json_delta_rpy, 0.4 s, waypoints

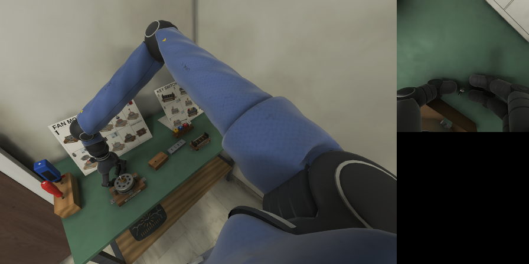R 736 11 4, 0 0 -100, 66 -75 0, 20, tips 0 -22 158, 15 21 160, -15 20 160. Base. Camera 123 -55 757, 57 -45 -69, -62 -79 0

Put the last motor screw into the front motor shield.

{"arm": {"position": {"x": -0.1, "y": 0.3, "z": 0.1}, "rotation": {"roll": -0.1, "pitch": 0.0, "yaw": -0.1}, "grip": 0.07, "thumb": {"thumb_x": 0.0, "thumb_y": 4.5, "thumb_z": 0.0}, "index": {"index_x": 0.0, "index_y": -4.9, "index_z": 0.0}, "middle": {"middle_x": 0.0, "middle_y": -5.4, "middle_z": 0.0}}}
